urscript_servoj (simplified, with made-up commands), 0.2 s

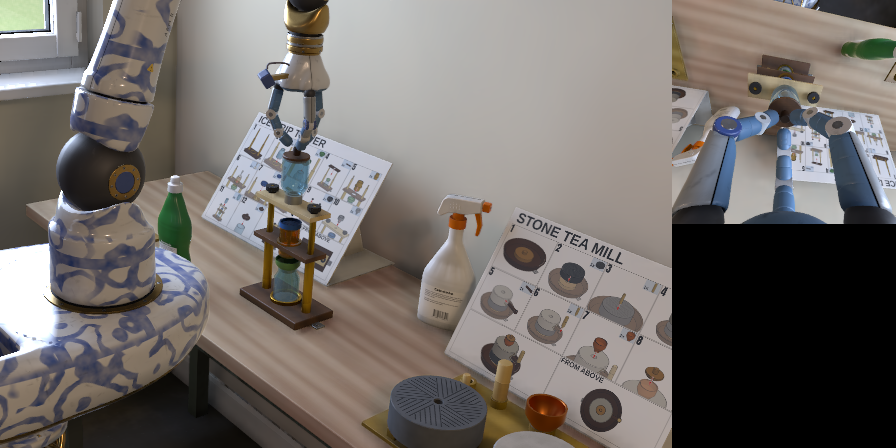R joints -5 14 9 102 -3 65 -55, 472 90 1017, 0 0 -100, 35 94 -1, 16, tips 0 -16 146, 14 8 146, -14 8 146. Torso joints 495. Base. Camera -457 -982 1441, 64 67 -37, 74 -67 8
servoj([-0.0846, 0.2407, 0.1551, 1.7752, -0.0442, 1.1336, -0.9603])
rq_move(226)
set_thumb([0.000, -0.016, 0.146])
set_index([0.014, 0.008, 0.146])
set_middle([-0.014, 0.008, 0.146])
set_torso([0.495])
set_base([0.000, 0.000, 0.0000])

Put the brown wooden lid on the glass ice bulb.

servoj([-0.0809, 0.2040, 0.1570, 1.7356, -0.0372, 1.2100, -0.9666])
rq_move(200)
set_thumb([0.000, -0.023, 0.146])
set_index([0.020, 0.012, 0.146])
set_middle([-0.020, 0.012, 0.146])
set_base([0.000, 0.000, -0.0003])
